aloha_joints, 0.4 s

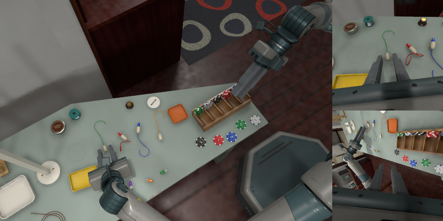R joints 71 -7 -61 103 78 -76 -67, 413 313 209, -17 72 -67, -27 -69 -67, 22. L joints -17 63 36 81 -92 61 -37, 527 771 18, 73 -10 -68, -14 -99 0, 30. Torso joints 607. Camera 218 704 1007, 31 -19 -93, -53 -85 0
[-0.292, 1.107, 0.624, 1.408, -1.604, 1.069, -0.639, 0.23, 1.245, -0.117, -1.056, 1.803, 1.361, -1.324, -1.170, 0.17, 0.607]

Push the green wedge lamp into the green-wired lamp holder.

[-0.291, 1.107, 0.623, 1.406, -1.603, 1.070, -0.640, 0.00, 1.245, -0.117, -1.056, 1.803, 1.361, -1.324, -1.171, 0.17, 0.607]
